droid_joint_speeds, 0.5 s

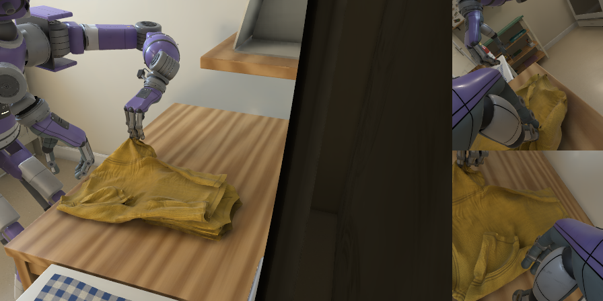R joints 102 64 -56 122 83 -81 14, 462 -194 144, -12 -11 -99, 74 65 -16, 30, tips 15 24 124, 21 70 125, 4 70 125, -12 70 122. L joints 118 58 -91 112 124 -50 -55, 444 83 101, -1 -23 -97, 4 97 -23, 0, tips 15 -40 125, 21 -51 126, 4 -46 125, -12 -47 122. Torso joints 324. Base. Camera 1044 -708 592, -32 81 -49, 92 38 3

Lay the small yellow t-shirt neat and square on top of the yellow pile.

[0.00, -0.18, -0.17, 0.22, -0.50, -0.03, 0.85, 0.68, 0.000, 0.000, 0.000, 0.000, 0.000, 0.000, 0.000, 0.000, 0.000, 0.000, 0.000, 0.000, -0.07, 0.08, 0.00, -0.01, 0.11, 0.03, -0.20, 0.99, 0.000, 0.000, 0.000, 0.000, 0.000, 0.000, 0.000, 0.000, 0.000, 0.000, 0.000, 0.000, 0.001, 0.000, 0.000, 0.000]
